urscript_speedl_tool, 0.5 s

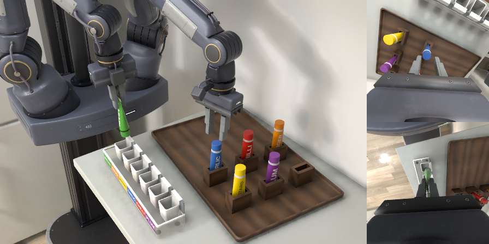R -178 577 969, 6 100 4, 89 -7 44, 8. L 73 616 885, -4 100 -3, -73 -1 69, 34. Base. Camera 782, -1 55 83, 100 2 0

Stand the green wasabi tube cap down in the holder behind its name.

speedl(in_tool([0.008, 0.002, 0.006, 0.11, -0.01, -0.09]), a=5) # right
rq_move(240) # right
speedl(in_tool([-0.002, -0.005, 0.007, 0.01, -0.06, 0.00]), a=5) # left
rq_move(177) # left
set_base([0.000, 0.000, 0.000])
